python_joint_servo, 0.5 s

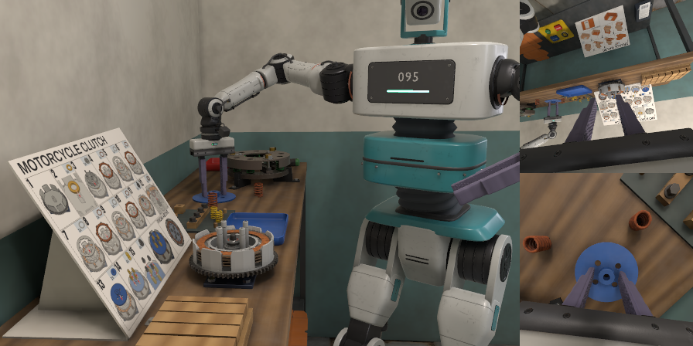R joints 71 119 -93 110 -88 68 -73, 197 -589 840, 0 0 -100, 89 -45 0, 50. L joints 4 47 16 121 101 -82 -41, 415 216 997, 33 -80 -50, 92 38 0, 40. Torso joints 342. Base. Camera 1229 463 1196, -75 -63 -20, -64 77 -2
right.servo_j([1.232, 2.072, -1.619, 1.913, -1.529, 1.191, -1.279])
right.gripper.move(0.050)
left.servo_j([0.072, 0.816, 0.283, 2.109, 1.757, -1.434, -0.710])
left.gripper.move(0.040)
torso.move(0.342)
base.move(0.000, 0.000, 0.000)

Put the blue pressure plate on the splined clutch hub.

right.servo_j([1.230, 2.071, -1.624, 1.912, -1.531, 1.185, -1.278])
right.gripper.move(0.010)
